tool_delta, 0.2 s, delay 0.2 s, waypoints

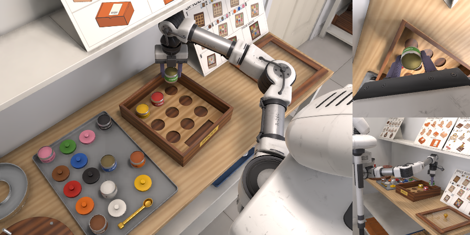R -13 854 800, -1 100 -1, 100 1 4, 49. Base. Camera 967, 1 82 58, 100 -1 0

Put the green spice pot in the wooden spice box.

R500500530500500500490 B500500500
